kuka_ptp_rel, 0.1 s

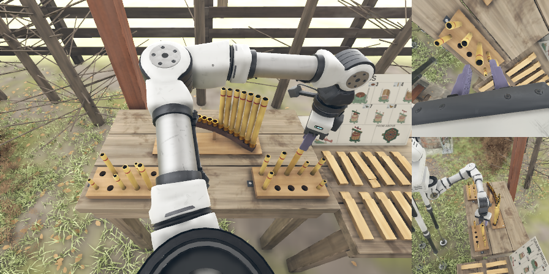R joints -18 108 87 108 72 86 -150, 605 -292 203, 0 -1 -100, 86 -51 0, 36. Torso joints 601. Base. Head 0 49. Camera 248 0 630, 66 0 -75, 0 -100 0

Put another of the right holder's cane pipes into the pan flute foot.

PTP_REL {A1 0.00, A2 -0.48, A3 0.73, A4 0.51, A5 0.71, A6 -0.66, A7 -0.31}
